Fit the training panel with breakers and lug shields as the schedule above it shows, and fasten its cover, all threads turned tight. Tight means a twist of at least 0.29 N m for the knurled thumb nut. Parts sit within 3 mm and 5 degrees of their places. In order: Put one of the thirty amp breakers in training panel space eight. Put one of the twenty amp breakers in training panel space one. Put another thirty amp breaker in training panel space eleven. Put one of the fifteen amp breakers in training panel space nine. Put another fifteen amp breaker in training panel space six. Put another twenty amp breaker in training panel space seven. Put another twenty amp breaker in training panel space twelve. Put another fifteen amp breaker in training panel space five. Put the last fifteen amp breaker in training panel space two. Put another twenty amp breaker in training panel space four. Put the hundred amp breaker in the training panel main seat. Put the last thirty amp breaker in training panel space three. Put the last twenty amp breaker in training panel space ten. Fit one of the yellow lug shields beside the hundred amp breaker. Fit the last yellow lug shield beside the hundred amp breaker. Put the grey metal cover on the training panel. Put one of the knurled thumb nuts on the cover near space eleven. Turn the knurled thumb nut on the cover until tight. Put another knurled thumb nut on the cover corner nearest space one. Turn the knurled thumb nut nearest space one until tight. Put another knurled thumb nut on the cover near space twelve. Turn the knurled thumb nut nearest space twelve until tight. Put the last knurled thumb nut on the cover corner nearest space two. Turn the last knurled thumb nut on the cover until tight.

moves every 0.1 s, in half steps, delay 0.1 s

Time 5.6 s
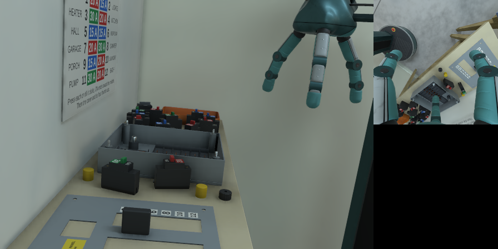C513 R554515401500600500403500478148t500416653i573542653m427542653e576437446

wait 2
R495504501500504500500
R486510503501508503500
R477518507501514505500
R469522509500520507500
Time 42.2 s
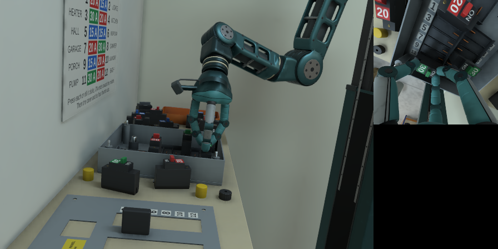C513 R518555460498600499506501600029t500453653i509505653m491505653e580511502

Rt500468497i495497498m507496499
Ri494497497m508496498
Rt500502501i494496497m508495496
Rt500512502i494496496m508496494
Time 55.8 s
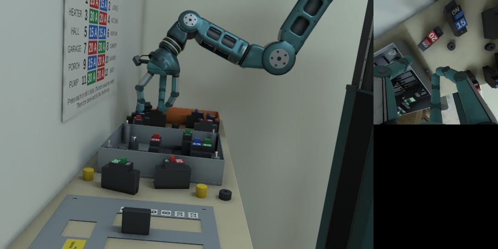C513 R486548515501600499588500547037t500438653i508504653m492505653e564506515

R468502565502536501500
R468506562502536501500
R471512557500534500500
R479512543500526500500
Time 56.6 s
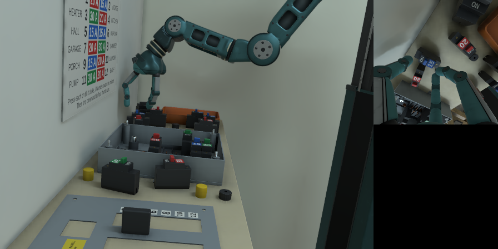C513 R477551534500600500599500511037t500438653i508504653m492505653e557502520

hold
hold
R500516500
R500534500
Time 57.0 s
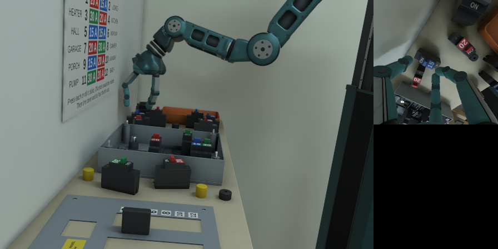C513 R476551535500600500599500510037t500438653i508504653m492505653e557502520

R498536499
R496528500
R496516500
hold
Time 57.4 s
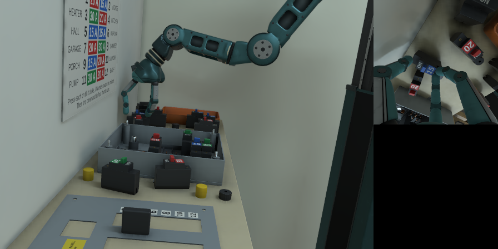C513 R476558534501600500599499510037t500438653i508504653m492505653e557501520

hold
Rt500514499i499500499
Rt500521499
Rt500518500
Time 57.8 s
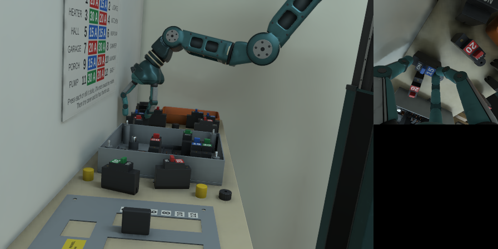C513 R476558534500600500599500510031t500446652i507504653m492504653e557501520

Rt500514500
Rt500520499m502499499
Rt500523497i498499499
Ri497498499m504498498
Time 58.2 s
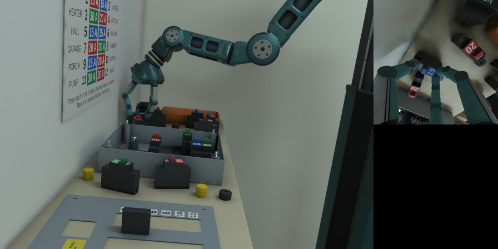C513 R476558535500600500599500510028t500453654i509505653m491505653e557501520

Ri495497499m505497497
Ri494497498m506496496
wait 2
R500478500
R501450498500498500500
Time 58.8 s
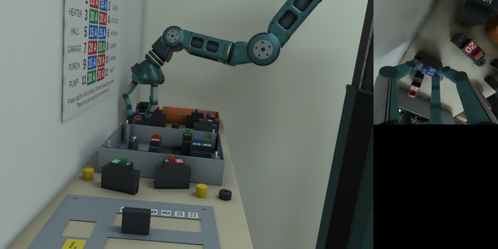C513 R476557534500600500599500510028t500453654i508505653m492505653e557502520

R501424498502490501500
R505414499500480500500
R509422496500472500500
R512440488500466500500
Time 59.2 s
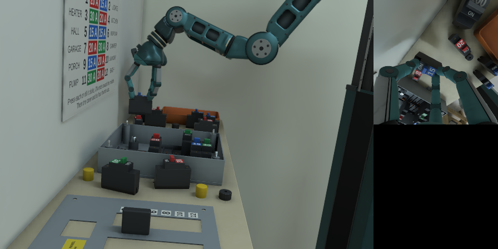C513 R477540534499600500597500523028t500453654i508505653m492505653e556501521

R515466471499462497500
R515486455499462497500
R518496446500462500500
R521500441500462500500
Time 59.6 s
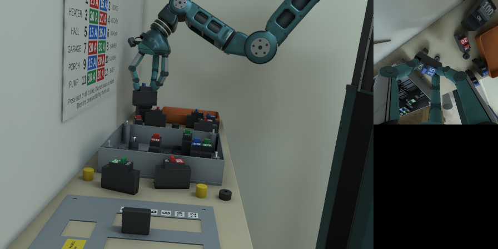C513 R480536526500600501587500550028t500453654i508505653m492505653e556501520

R526502441498464499500
R528502442498464499500
R528500442500464500500
R528500442500462500500
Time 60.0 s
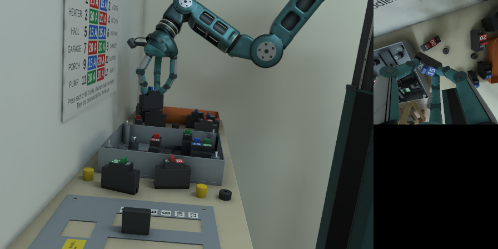C513 R486536513500600501570499571028t500453654i508505653m492505653e559503516

R528500442498462499500
R528502442498464499500
R529502443498464499500
R529500443500462500500
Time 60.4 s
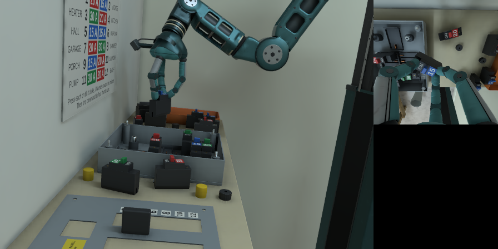C513 R492536500500600500547500588028t500453654i508505653m492505653e561504512

R528500442500462500500
R529500440498464499500
R528500442498464499500
R526502445500466500500
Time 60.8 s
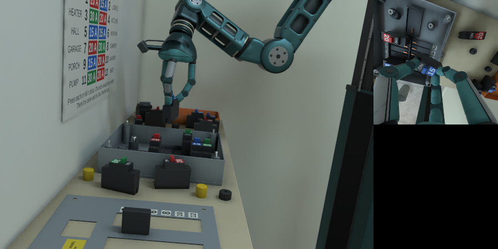C513 R498537487500600501521500598028t500453654i508505653m492505653e563505508

R521500457498472499500
R515500471498482499500
R508500486500490500500
R503500495
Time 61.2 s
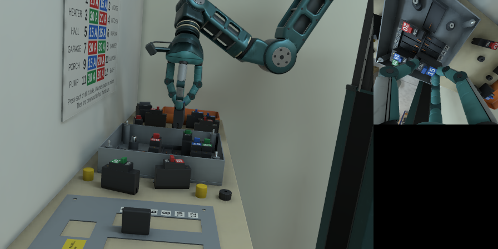C513 R502537480500600501506499600028t500453654i508505653m492505653e563505505

hold
R500498500498500499500
hold
hold
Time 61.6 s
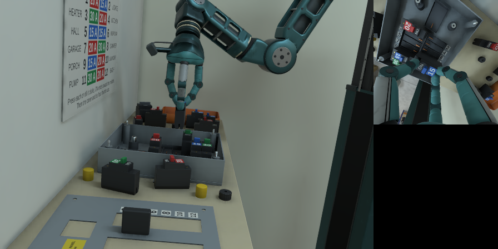C513 R502537480500600500505500600028t500453654i508505653m492505653e563505505

R500518500498500503500
R501538498499500506500
R501550498
R501552498499500502500
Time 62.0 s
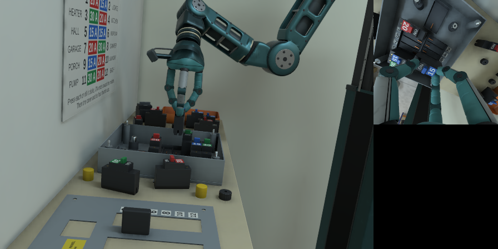C513 R502544480498600499505501600028t500453654i508505653m492505653e566507506

R500548500
R500542500
R500532500
R502526501
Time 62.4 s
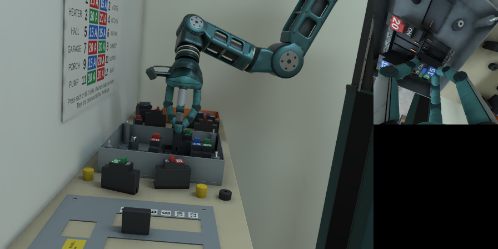C513 R502553480498600499505501600028t500453654i508505653m492505653e569507506

R502522501
R500522500
R501522498i499499499m501499500
R503530499i498499498m502499500
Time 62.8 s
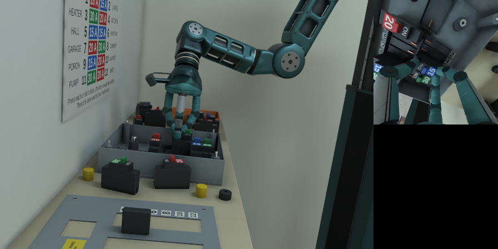C513 R502556480497600498505502600027t500453654i508505653m492505652e569507506

Rm503498500
hold
R500514500m502499500
R500502500
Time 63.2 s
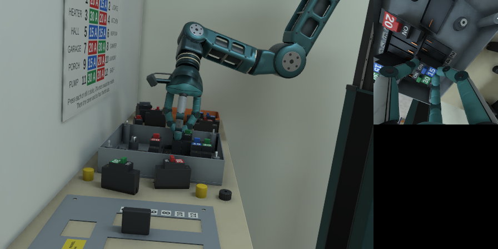C513 R502556480497600498505502600027t500453654i508505652m492505652e569508506

R501496498
R501492498
hold
R500494500
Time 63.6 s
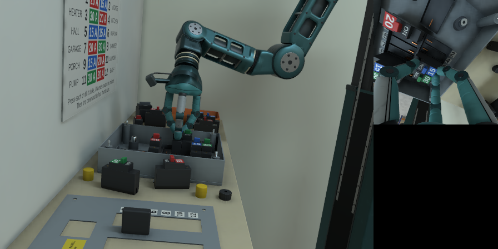C513 R502555480498600499505501600028t500454654i509505653m491505653e569508506

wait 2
Rt500475498i497498499
Rt500467496i495497498m504497497
Rt500468495i494496498m506497496
Rt500488498i493496498m506496496
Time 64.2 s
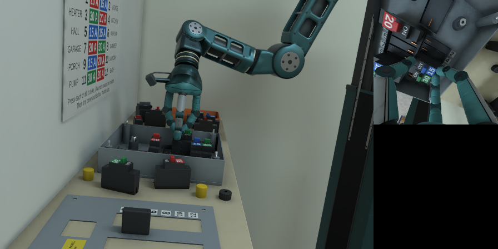C513 R502555480497600499505501600043t500429652i508504653m492505653e569508506

Rt500506501i494496497m506496496
Rt500511503m506497497
hold
Rt500505501i501500499m500500501
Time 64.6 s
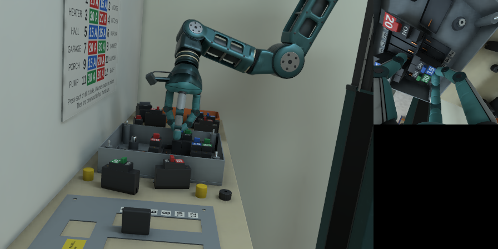C513 R502555481497600499505501600041t500430653i507504653m493504652e569508506

Rt500503500
Ri501501498
hold
Ri499499498m501500499
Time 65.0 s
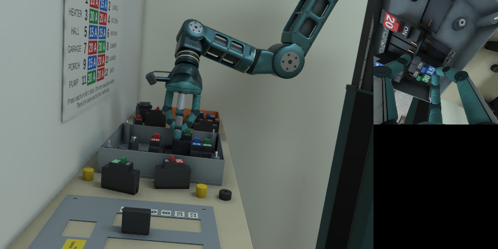C513 R502554480497600499505501600040t500434653i508505651m492504653e569508506

R501498498i498499499
R502478501501500498500i497498501m502499498
R500458507502504497500i495497501
R495464527503516495500t500501500i498499501m501499499
R492480549500528496500t500502500i499500500m501500500
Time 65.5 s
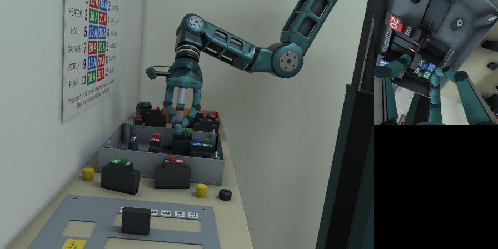C513 R502549481498600500508500600038t500434653i507504653m493504652e567507507

R490494559498536499500t500503499i501500499
R491500562500536500500m501500500
R492500560502536501500
R490500559502538501500t500501500
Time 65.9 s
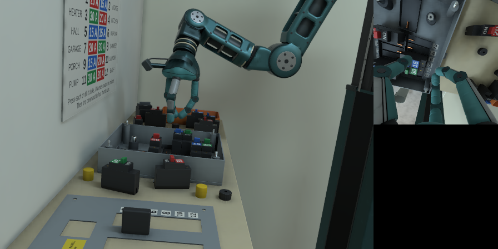C513 R500547494500600500533500594037t500438652i508504653m492504652e569508511

R490502559500538500500
R490502559500536500500
R490502559502536501500
R489500558502536501500
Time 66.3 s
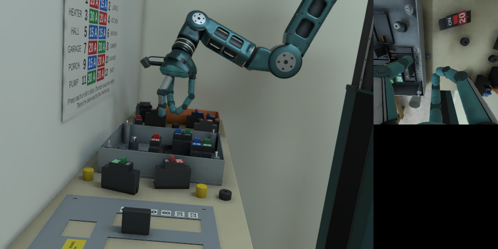C513 R498548507500600500558501582037t500438652i508504653m492504652e571508514

R489500558500536500500
R489500561500538500500
R490502559502538501500
R490502559502536501500
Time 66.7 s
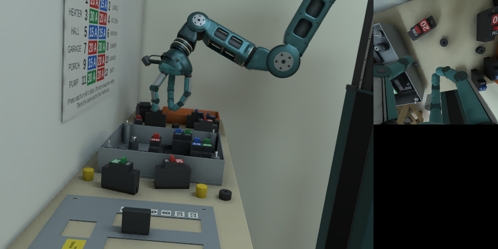C513 R495548520499600500578501562036t500438652i508504653m492504652e571508517

R490500559499536502500
R489500558499536502500
R489500558502536501500
R490500559502536501500
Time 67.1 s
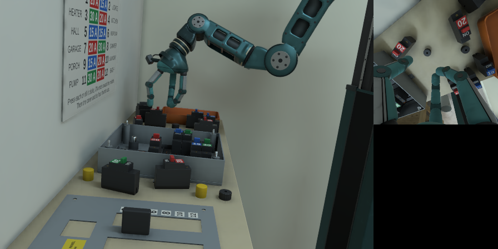C513 R493548533499600500592501539036t500438652i508504653m492504652e570507520

R490500559500536500500
R490504557500536500500
R490508557502536501500
R492512553502534501500
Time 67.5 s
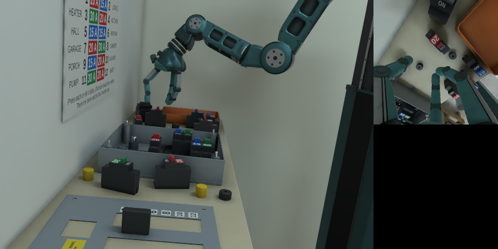C513 R491549546498600500599502512036t500438652i508504653m492504652e568506523

R493512543499528502500
R495510527499518502500
R497506512502510501500
R498502503
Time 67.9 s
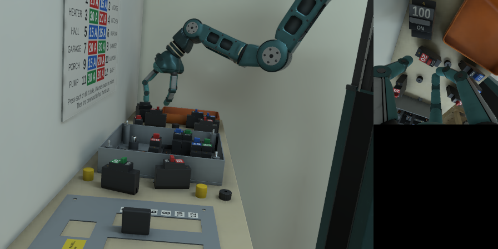C513 R489551554498600500600502494036t500438652i508504653m492504652e567505525

hold
R500500500
hold
hold
R500516500
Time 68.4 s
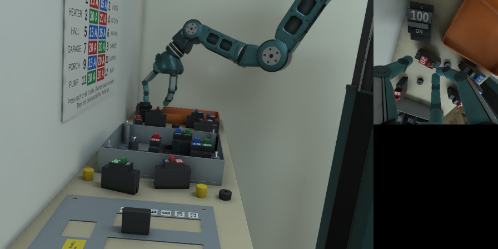C513 R489551554498600500600503493036t500438652i508504653m492504652e567505525

R500534500
R497536501
R496528500
R497516501500500500500
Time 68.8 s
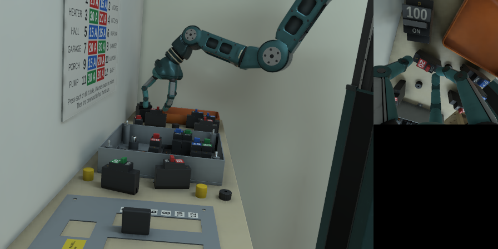C513 R489557554498600500600502493036t500438652i508504653m492504652e567506525

hold
hold
R500500500
Rt500513500
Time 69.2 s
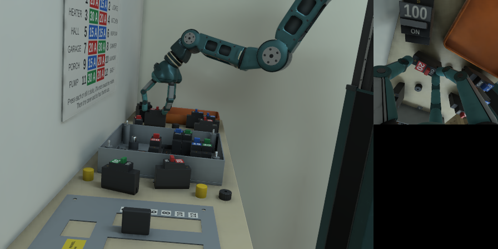C513 R489558554498600500600502493036t500438652i508504652m492504652e567506525

Rt500521500
hold
Rt500514499
Rt500520498i499499500
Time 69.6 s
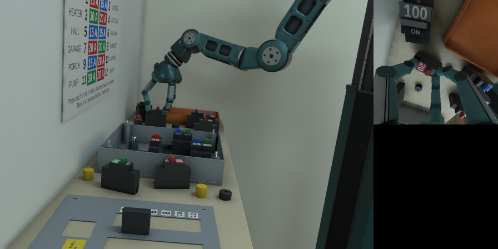C513 R489558554498600500600502493028t500452653i508505653m492505653e567505525

Rt500521498i498499500m502499500
Rt500520497i497498499m503498499
Ri496497499m505497499
Ri495497497m506497497
Ri494496496m507496496
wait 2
R500476500
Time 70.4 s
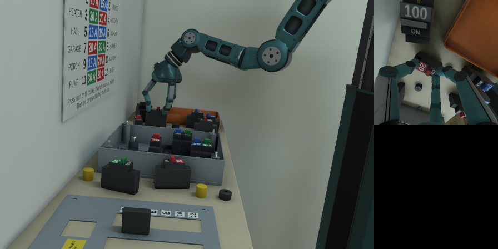C513 R489558554498600500600502493027t500453654i508505653m492505653e567506525

R500448500
R497418501500490500500
R499406497500480500500
R503418483500470500500
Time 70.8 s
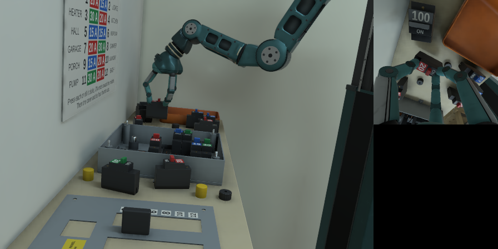C513 R488546554498600500600502498027t500453654i508505653m492505653e565504526

R507444465499464497500
R510472441499462497500
R514490422500462500500
R517500412500462500500
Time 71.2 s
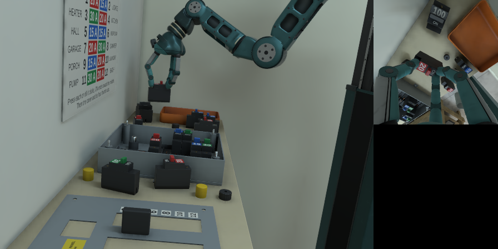C513 R490536545498600500597502525027t500453654i508505653m492505653e565505524

R517500412498464499500
R519500413498462499500
R518500415498462499500
R516500414498462499500
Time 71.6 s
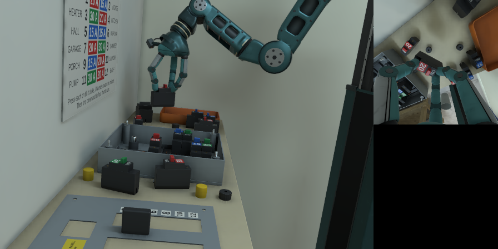C513 R494536526499600500586501551027t500453654i508505653m492505653e568507518

R516500414500462500500
R517502412500464500500
R517500412498464499500
R518500415498462499500
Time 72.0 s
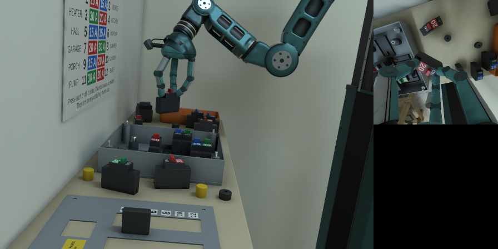C513 R498536507499600500568501573027t500453654i508505653m492505653e569508512

R518500415498462499500
R516500414497462501500
R516500414497462501500
R516500414498462499500
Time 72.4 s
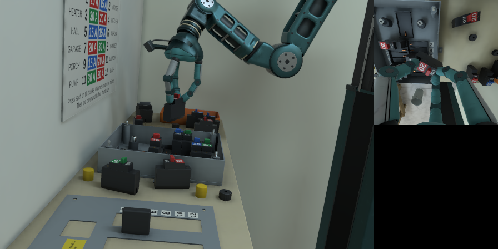C513 R501536488499600499545501589027t500453654i508505653m492505653e569508507

R516500414498462499500
R516500414497464501500
R518500420497466501500
R513500435498472499500
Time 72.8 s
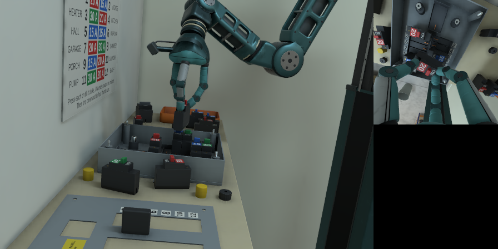C513 R505536469500600498518502598027t500453654i508505653m492505653e567506501

R508498456500480500500
R504500477500490500500
R502498492497496501500
hold
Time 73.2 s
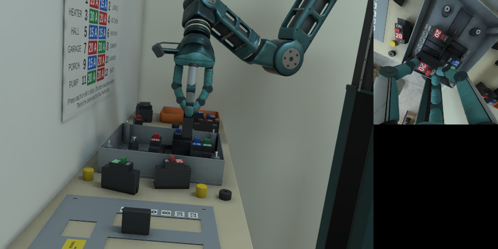C513 R507537461500600498505502600027t500453654i508505653m492505653e565505499

hold
R500500500
hold
R500502500
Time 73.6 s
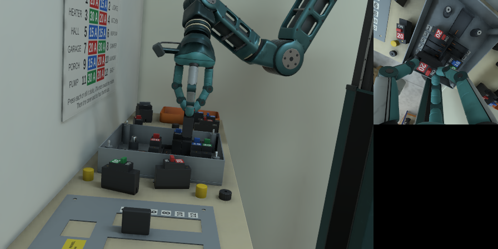C513 R507536461500600497505503600027t500453654i508505653m492505653e565505499

R500518500501500498500
R498536499500500496500
R498548499
R500554500
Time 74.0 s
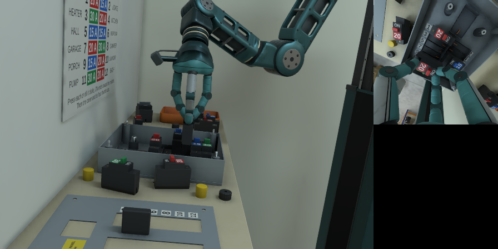C513 R507543460502600498505502600027t500453654i508505653m492505653e566506499

R502550501
R502542501
R500532500
R500526500
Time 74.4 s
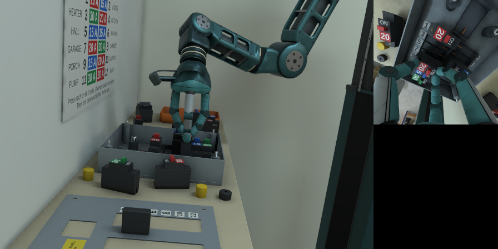C513 R507553461502600498505502600027t500453654i508505653m492505653e568507500

R500522500
R500522500
R502522501
R502530501i499499500m501500500
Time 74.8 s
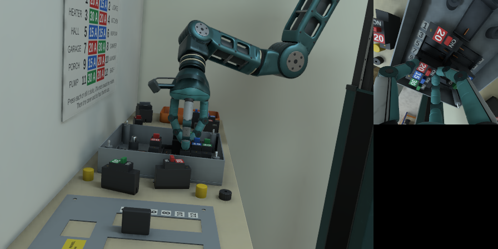C513 R507556461501600497505503600027t500453654i508505653m492505653e569507500

hold
R500526500i498499500
R500514500
R500502500
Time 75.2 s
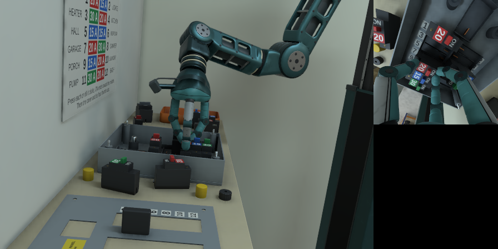C513 R507556461501600497505503600027t500453654i508505653m492505653e569507500

R500496500
R500492500
hold
hold
